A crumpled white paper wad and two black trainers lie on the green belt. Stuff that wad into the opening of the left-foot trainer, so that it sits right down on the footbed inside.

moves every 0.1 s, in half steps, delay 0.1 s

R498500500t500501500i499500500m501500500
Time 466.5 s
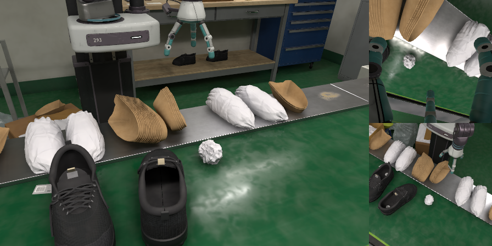C530 R505554441499600500593501536119t500431623i559534623m441534623e471453459

R501506488497512494500t500505500i496498500m504498500
R506516470494532487500
R507524461493548479500t500504500i496498500m504498500
R507528459491556475500t500503500i496498500m503498500
R505528458492558471500t500503500m504498500
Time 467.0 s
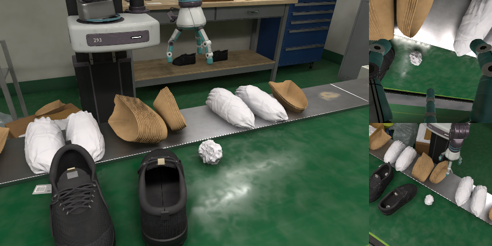C530 R507559434511599493599489506111t500437623i554531624m446531624e472454455

R505526460492556469500t500503500i497498500
R505526462494556467500i500500499m500500499
R504528464496556465500t500509502i487492502m513493502
R504528466499554464500t500501500i499500500m501499500
R504528466501552464500t500510501i485491501m515491501
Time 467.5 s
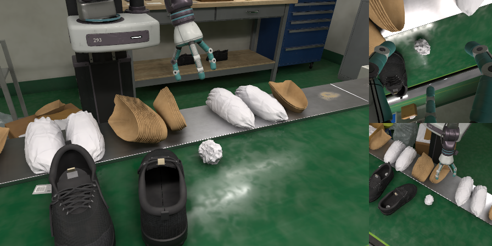C530 R509565425530593478585463463096t500444624i547527624m453527624e474458451

R502528466501552462500t500497499i505503499m495503499
R502530468503552460500t500496499
R504530468505550458500
R504530468507550459500
R504534468509548457500i502501499
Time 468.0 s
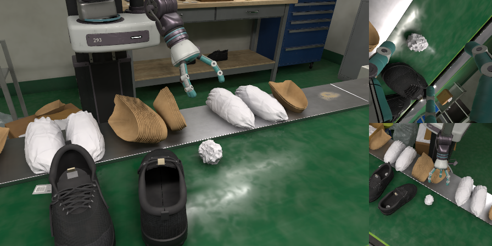C530 R512574416548578461536441427103t500441623i550529624m450529624e482471440

R504536466511546457500
R504538464517546458500
R507542463523546461500
R507548461527546465500
R509556461530544470500
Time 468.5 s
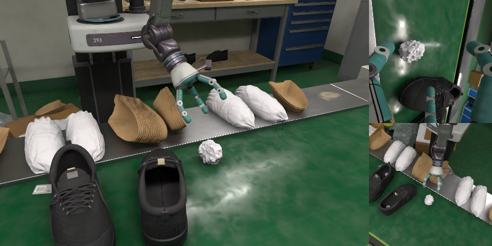C530 R514585406555567450481452414104t500441623i551529623m450529624e487489431

R508558467523534479500
R505554474511516489500
R502538486
R499516494500500500500
hold
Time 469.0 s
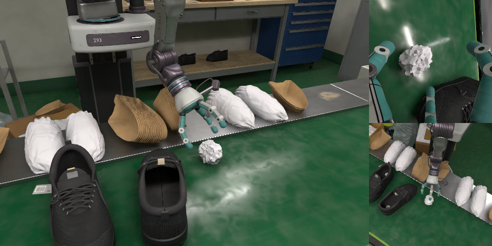C530 R516596401553567449463464414104t500441623i551529623m450529624e488500428

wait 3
R496498500
R494496499
hold
hold
R498502500t500502500i499499500
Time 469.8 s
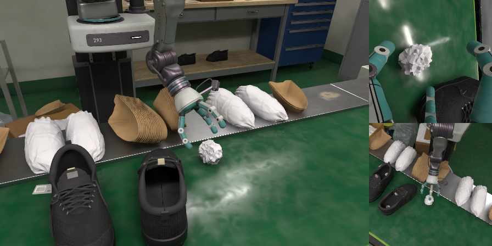C530 R516596401553567449463464414104t500441623i551529623m450529624e488500428

R500520496t500513500i489494500m509495500
R503540492
R503548490i490494500m509495500
R503544492t500504500i490494500m509495500
R503534494t500503500i489494500m509495500
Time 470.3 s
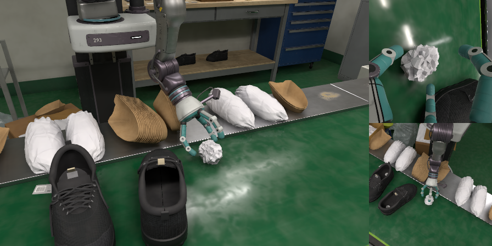C530 R517604399553567449463464414080t500454623i540523623m459524624e489509427

R500526496t500504500i490494500m509495500
R500516498500500500500t500506500i491495500m510494500
R498508498t500508500i496497500m506497500
Rt500511500i501500500m505497500
R496504498t500501500i497498499m503498499
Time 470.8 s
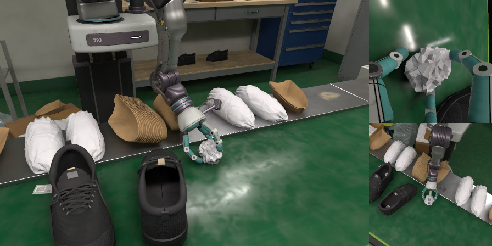C530 R518609399553567449463464414058t500462623i530517623m470517624e489513427

Rt500499500i495497499m504498499
Rt500501499i491495498m507496498
Ri492496499
Rt500503499m505497499
R496496500i494496499
R496474500t500502500
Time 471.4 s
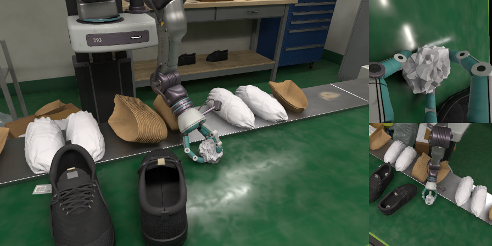C530 R518610399553567449463464414052t500466622i528516623m473515623e489513427

R494446497500502498500
R487420492505508495500
R479404487509516491500i496497499m503497499
R468402480513524492500i497497499m502497499
R461408473517528492500i498497500m502497500
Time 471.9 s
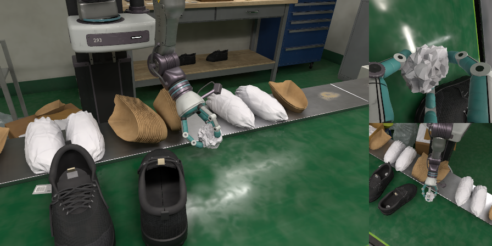C530 R515592397552567447455469416050t500464623i526515623m475515623e484493427

R456422468519530492500i498496500m501497500
R452436464521532495500t500504500i498496500m501496500
R450450462521532497500t500504499i498496499m501496499
R446458461519532496500i498496499m501496499
R445468459519532496500i498496499m501496499
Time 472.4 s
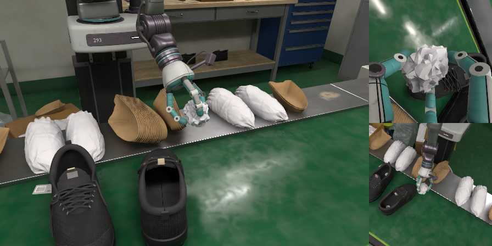C530 R504575389541574447431487428050t500465623i526515623m475515623e472474428

R443474457519532496500t500503500i498496499m501497500
R441480456518534498500i498496499m501497500
R439488456518534498500i498496499m501497500
R435496454517534496500i498496499m501496499
R436502452515532496500t500504499i498496499m501497499
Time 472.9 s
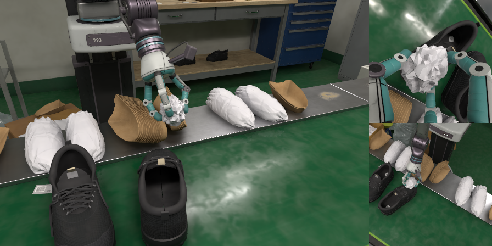C530 R491570379528582450414498449049t500465623i526515623m475514623e464470427

R441506458510528497500i498496499m501497499
R450508465508522497500i499496499m501497499
R468506480504512499500t500503500i499496500m501497500
Ri499496500m501497500
Ri498496500m501497500
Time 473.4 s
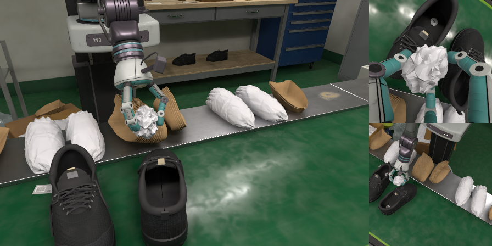C530 R479572370519586452405504469049t500465623i526515623m475514623e458471422

R496500501500500500500i498496499m501497499
R498500498t500503499i498496499m501497499
R507498479506500503500i498496499m501497500
R520498456512500503500i499497499m501497500
R528502439519502506500i499497499m501497500
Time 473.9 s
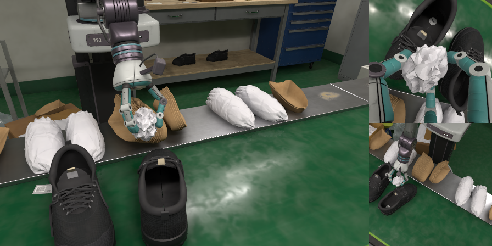C530 R480572367518587455405504469048t500465623i525515623m475514623e459474421

R533508432525502509500i499497499m501497499
R533520434525500509500i499496499m501497499
R530532441523500509500i499496499m500497499
R522540456515500506500i499496500m500497500
R514546471i499496500m500497500
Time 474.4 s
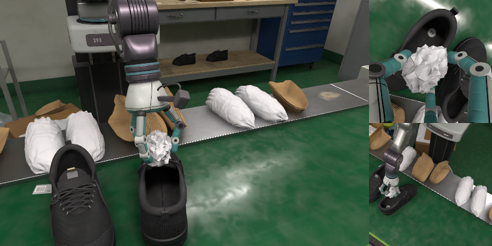C530 R488578350510596475404503471048t500465623i525515623m475514623e463498411

R506544485500500500500i499496500m501497500
R501538492t500503499i499496499m501497499
R500530496i499496499m501497499
R498522498i498496499m500497500
R498512500t500503500i499497499m500497500
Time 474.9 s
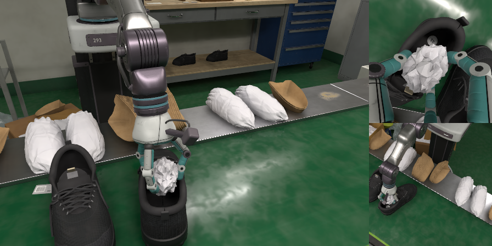C530 R490588347510597477404503471048t500465623i525515623m476514622e464510410

Ri499497500m500497500
Ri499497500m501497500
Ri499497500m500497500
Ri499497499m500497499
Ri499497499m500497499
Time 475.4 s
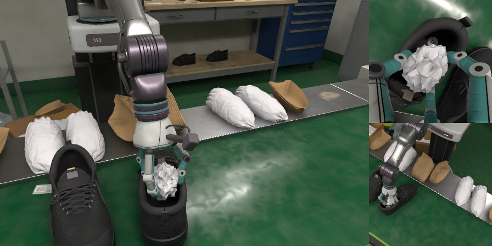C530 R490590347510597476404503471048t500465623i525515623m475514623e464512410

R498498502i499497499m500497499
Ri499497500m500497500
Ri499497500m500497500
R498498502i499497500m500497500
Ri499497500m501497500
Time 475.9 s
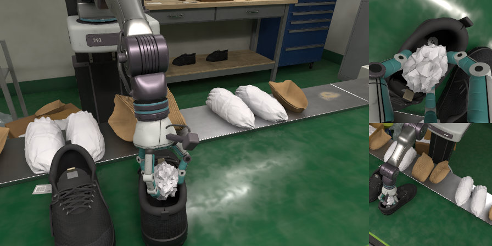C530 R490590347510597476404503471048t500465623i525515623m475514623e464511410

Ri499497499m501497499
R498494502t500502500i499498500m500498500
R498488504t500501500i500500499m499500500
R498478504t500498500i502501500m498501500
R498466504t500496500i504502500m496502500
R500460504t500491500i511506500m490506500
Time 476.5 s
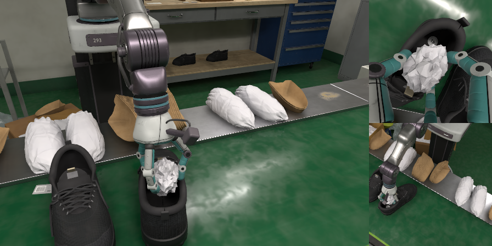C530 R490587347510597476404503471051t500464623i526515623m474515623e464509410

R500464504500498500500t500493500i509505500
R498474504t500498500
R498486502
hold
hold
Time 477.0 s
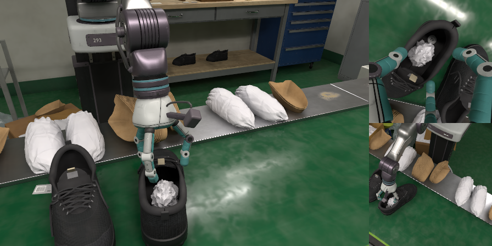C530 R490580348510597476405502470068t500458623i535520623m465520623e464503411

hold
hold
R498502502t500506500i495497500m505497500
R498508504t500512500i490494500m510494500
R498514504t500512500i490494500m510494500
R498518504t500512500i490494500m510494500
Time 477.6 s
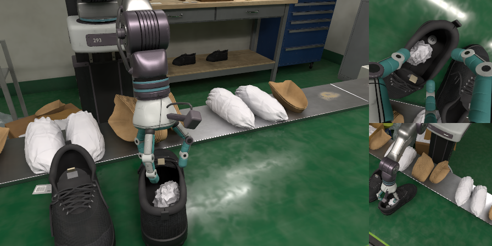C530 R490581348510597476405503470054t500467623i530517623m471517623e464503411

R500522504t500512500i490494500m510494500
R500526504t500512500i490494500m510494500
R499528506t500513500i490494500m510494500
R499528506t500511500i490494500m510494500
R500526504t500506500i491495500m507496500
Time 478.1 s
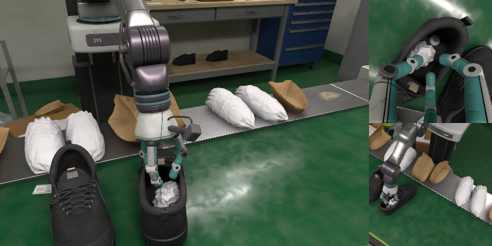C530 R491588349510597476405503470020t500485624i515509623m485509623e465508410

R498522504500498500500t500504500i495497500
R498518504t500503499i498499499m502499499
R500514504t500507497i494497496m506496497
R500508504t500501500i499499500m502499500
R500500502t500498501
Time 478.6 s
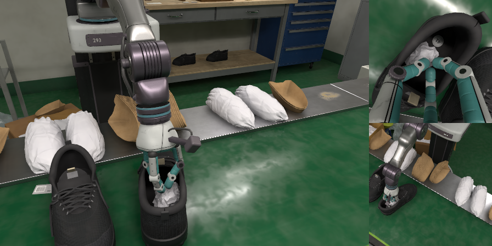C530 R491593350510597477405502469002t500494622i507504621m493504622e465511410

R500478502t500497501m499501502
R500456502
R498436502
R496430501
R496452501
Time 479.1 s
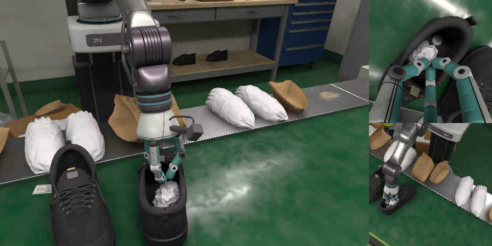C530 R491583350510597476405502469006t500491623i508505623m492505624e465501411

hold
hold
hold
R496472501487500494500t500494500i505503500m495503500
R496448503473500489500t500482500i515509500m485509500
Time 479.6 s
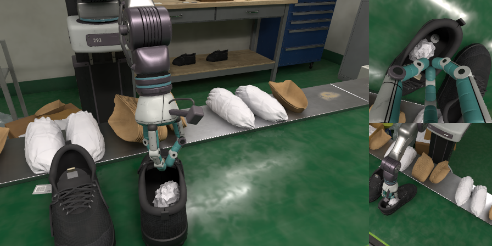C530 R491579350510596476405503469006t500490623i508505623m492505624e464496412

R495442507468500486500t500472500i525514500m475514500
R495448505468500484500t500465500i531518500m468518500
R496454503468500486500t500463500i534520500m466520500
R496456503468500486500t500468499i530517499m470517499
R495454505468500486500
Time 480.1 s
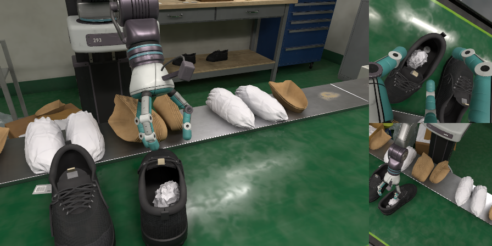C530 R491566350521585451405505468082t500451624i540523625m460523625e461480418

R495452507468500484500
R493448509468500486500
R493448509471500486500
R493466505483500492500
R496486501
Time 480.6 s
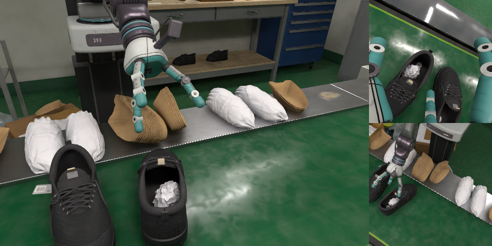C530 R490552352531562428406508466119t500431623i559534623m441534623e459469424

R498498500
hold
hold
hold
hold
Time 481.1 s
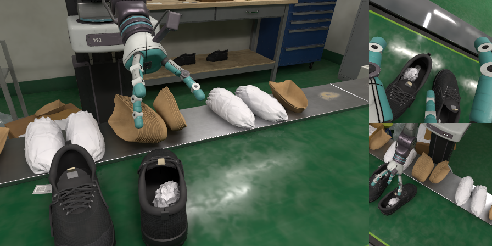C530 R490551351531562428406508466119t500431623i559534623m441534623e459469424

hold
hold
hold
hold
hold
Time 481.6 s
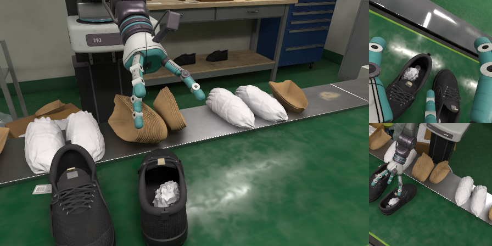C530 R490551351531562428406508466119t500431623i559534623m441534623e459469424

done
